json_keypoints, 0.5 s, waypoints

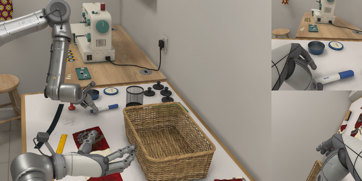R 525 -404 264, 70 71 5, 71 -69 -16, 104, tips 9 -10 133, 25 112 135, 7 113 135, -11 113 131. L 589 213 28, 61 12 -78, 19 -98 0, 21, tips 15 -24 123, 17 -77 123, 7 -47 81, -11 -43 72. Camera 342 -1185 820, 27 85 -45, 96 -28 4
{"right": {"points": [441.0, -489.0, 258.6, 481.5, -361.1, 273.9, 569.0, -446.4, 254.5], "thumb": [8.8, -9.9, 133.1], "index": [24.9, 112.2, 134.9], "middle": [6.5, 112.7, 135.4], "ring": [-11.4, 113.1, 131.4]}, "left": {"points": [515.0, 198.3, 121.3, 592.7, 192.6, 27.7, 584.9, 233.0, 27.8], "thumb": [15.4, -24.4, 122.5], "index": [17.1, -76.8, 123.2], "middle": [6.6, -46.8, 80.5], "ring": [-10.7, -43.3, 71.6]}}

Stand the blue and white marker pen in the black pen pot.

{"right": {"points": [441.0, -488.9, 258.7, 481.5, -361.1, 273.9, 569.0, -446.3, 254.7]}, "left": {"points": [514.9, 194.2, 93.7, 592.7, 189.6, 0.1, 584.2, 230.1, 0.2], "thumb": [15.1, -23.9, 122.1], "index": [17.1, -77.0, 123.3], "middle": [6.6, -46.8, 80.6], "ring": [-10.7, -43.3, 72.3]}}
